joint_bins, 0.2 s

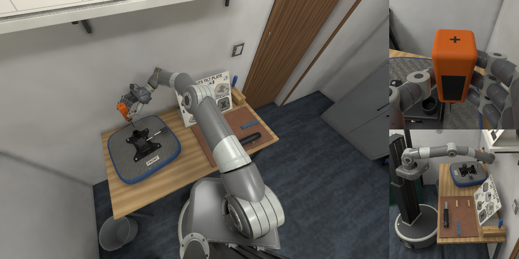R joints -26 74 20 44 15 97 -53, 513 599 275, -62 66 -43, 73 68 -1, 36, tips 0 -32 176, 30 27 178, 0 27 178, -30 28 178. Torso joints 856. Base. Head 5 57. Camera 10 164 932, 54 5 -84, 9 -100 0

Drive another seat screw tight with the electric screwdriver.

125 116 132 155 145 99 136 35 128 128 128 128 128 128 128 128 128 128 128 128 128 128 128 128 128 128
